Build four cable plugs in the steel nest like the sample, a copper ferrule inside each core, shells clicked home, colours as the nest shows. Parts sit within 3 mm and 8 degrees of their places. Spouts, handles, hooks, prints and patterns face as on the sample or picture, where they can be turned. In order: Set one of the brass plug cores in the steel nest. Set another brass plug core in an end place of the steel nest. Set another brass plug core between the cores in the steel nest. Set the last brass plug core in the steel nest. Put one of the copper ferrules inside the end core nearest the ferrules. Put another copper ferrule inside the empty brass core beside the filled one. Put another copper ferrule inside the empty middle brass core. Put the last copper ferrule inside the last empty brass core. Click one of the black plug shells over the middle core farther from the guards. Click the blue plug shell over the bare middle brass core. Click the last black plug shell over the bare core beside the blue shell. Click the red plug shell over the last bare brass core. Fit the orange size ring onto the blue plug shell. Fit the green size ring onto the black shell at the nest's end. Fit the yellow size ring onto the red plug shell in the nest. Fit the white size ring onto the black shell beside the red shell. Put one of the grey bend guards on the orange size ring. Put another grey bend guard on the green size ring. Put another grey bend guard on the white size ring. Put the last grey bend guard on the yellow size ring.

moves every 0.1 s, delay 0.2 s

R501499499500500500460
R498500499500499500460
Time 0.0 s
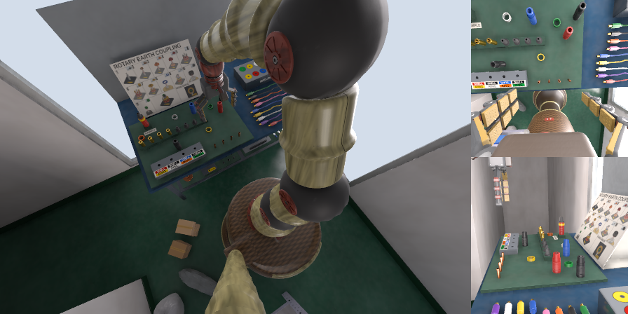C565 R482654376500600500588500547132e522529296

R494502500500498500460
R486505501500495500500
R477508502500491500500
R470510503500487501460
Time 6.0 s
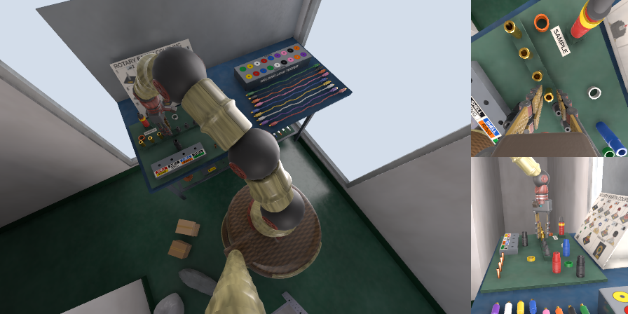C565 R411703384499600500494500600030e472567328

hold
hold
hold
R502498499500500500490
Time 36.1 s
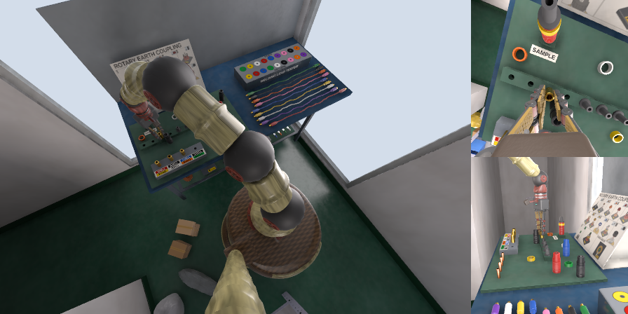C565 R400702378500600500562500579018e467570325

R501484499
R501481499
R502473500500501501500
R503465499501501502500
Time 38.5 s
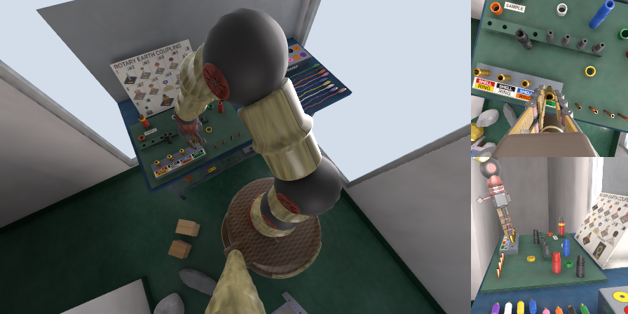C565 R449691359486598514571500570018e504539303

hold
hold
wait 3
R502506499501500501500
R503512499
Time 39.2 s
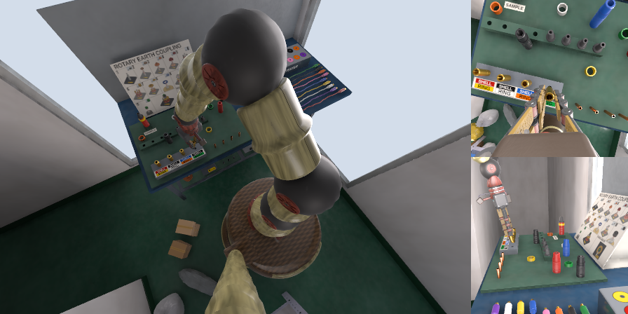C565 R449691359486598514571500570018e503540303

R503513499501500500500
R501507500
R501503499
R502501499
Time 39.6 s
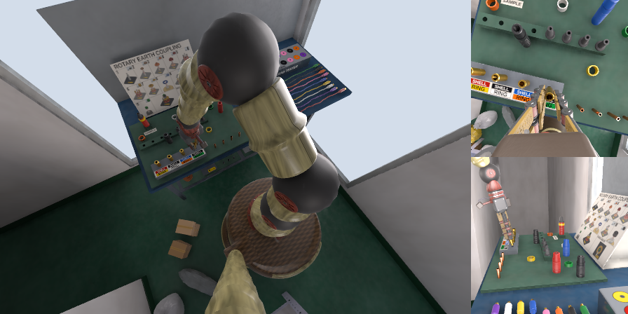C565 R449696359486598515571499570018e502541305

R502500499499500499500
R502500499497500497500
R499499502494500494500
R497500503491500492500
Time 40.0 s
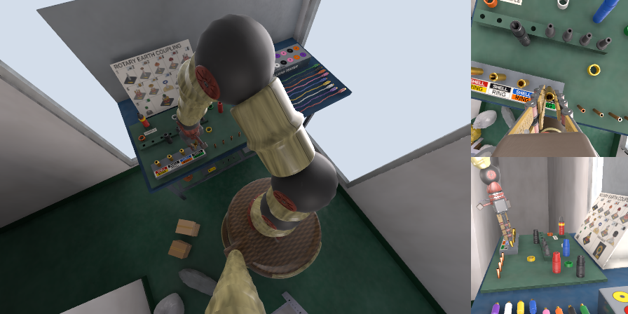C565 R449697359488598514571499570018e500542307

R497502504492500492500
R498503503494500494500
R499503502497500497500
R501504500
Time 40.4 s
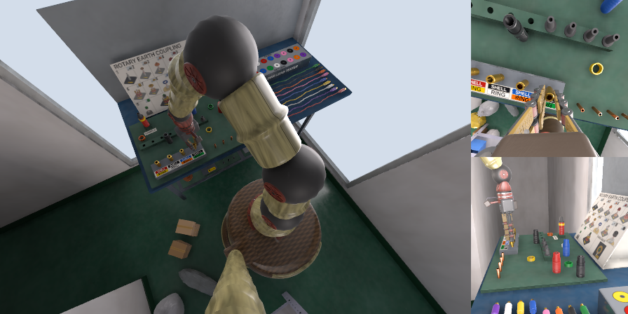C565 R448698360498600503571499570018e496545311

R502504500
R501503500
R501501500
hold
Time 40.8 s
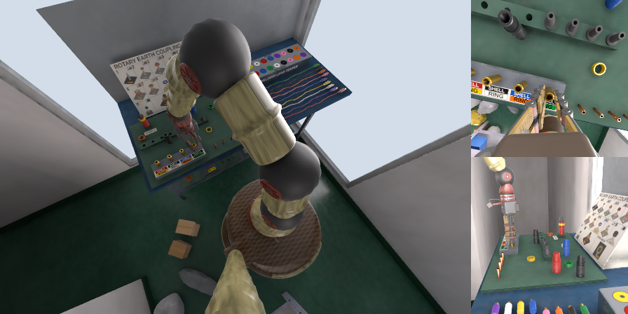C565 R448700360500600501571499570018e493547313

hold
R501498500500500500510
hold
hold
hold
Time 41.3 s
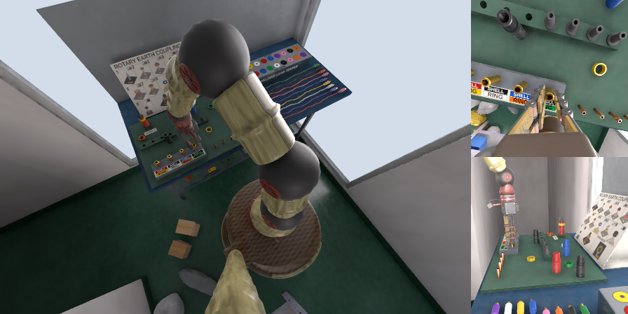C565 R447701360500600501571499570018e493548314

hold
R502499499
hold
hold
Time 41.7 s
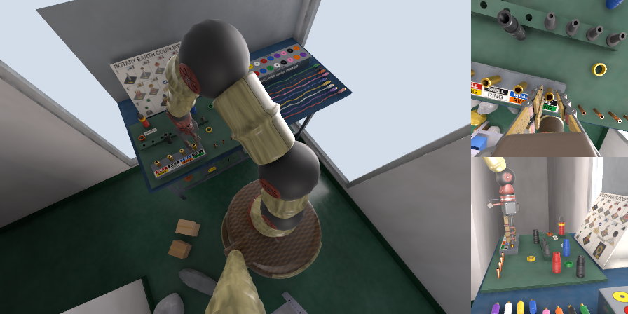C565 R447701360500600501571499570028e493548314

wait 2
R501494499500500500495
R501489499
R501484500
R504482501
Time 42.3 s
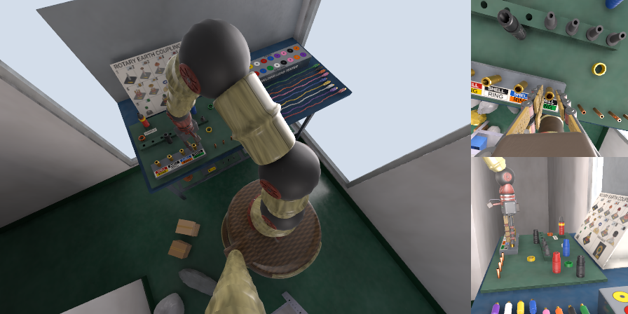C565 R447700360500600501571499570028e493547313

R513480504500503500500
R525481508500506500500
R538485514500510500500
R548490518499514500500
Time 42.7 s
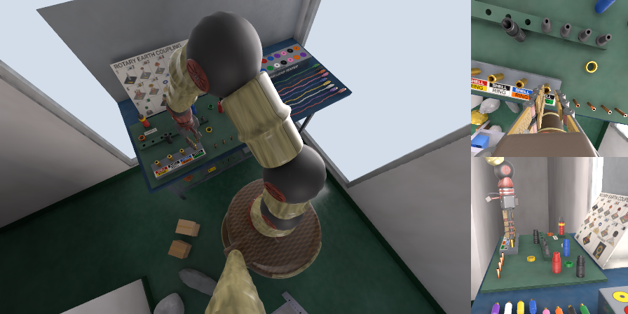C565 R451693361500600502573499568023e497544311

R552494519499517500500
R552496519500518500500
R551497519500517499500
R552499519500517499500
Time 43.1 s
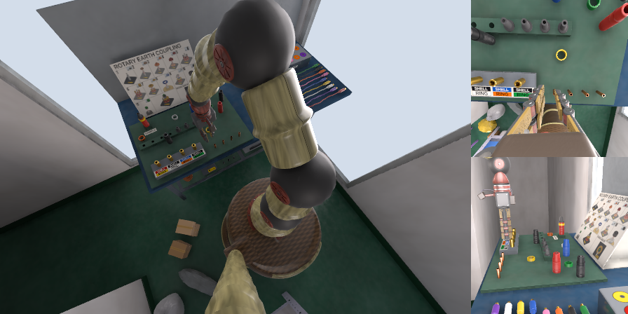C565 R469689369499600501586501552023e507540311

R552500520500516499500
R551502519500513499500
R546504517500508499500
R540507514500504499500
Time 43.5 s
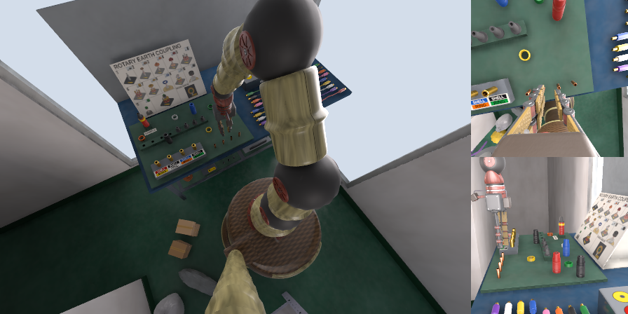C565 R491689377499600500595501530023e516539314

R529509510
R518511507501501499500
R508511503
R503510500
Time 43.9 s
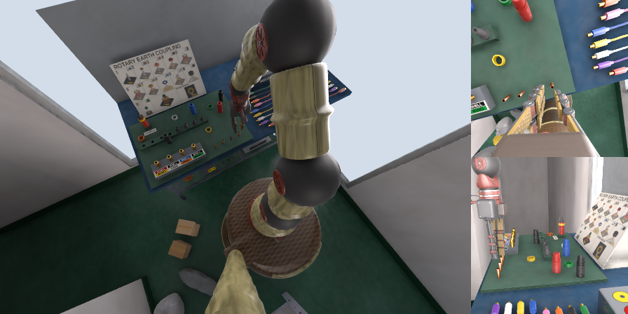C565 R505693382499600500597501525023e521541318

R500506499
R500504499
hold
hold
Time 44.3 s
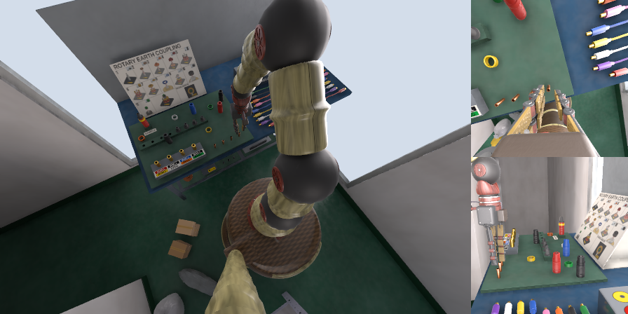C565 R506697382500600500597500524023e522543322

hold
hold
hold
R500499499
hold
R500499499
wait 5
R500501498
R500504498
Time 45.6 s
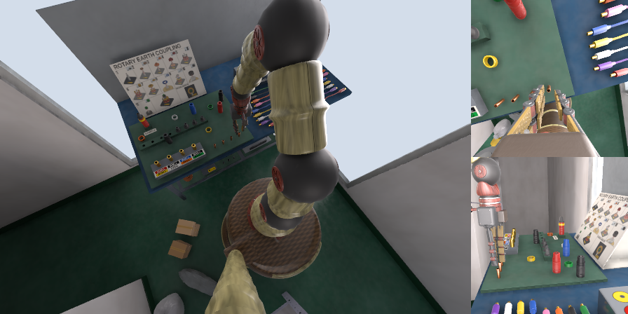C565 R506698382500600500597500524023e521544322

R500508498
R500511499
R500511499
R501510499
